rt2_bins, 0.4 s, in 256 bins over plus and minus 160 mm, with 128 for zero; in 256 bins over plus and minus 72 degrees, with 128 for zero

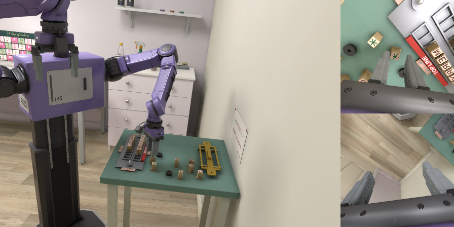R 392 -164 452, 0 0 -100, 0 100 0, 94. L 428 222 69, 0 0 -100, -99 16 0, 31. Base. Camera 1153 -476 666, -63 68 -38, 71 70 10

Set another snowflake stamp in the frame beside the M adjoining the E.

0 128 128 128 128 128 128 0 129 128 123 128 128 127 171 128 128 128
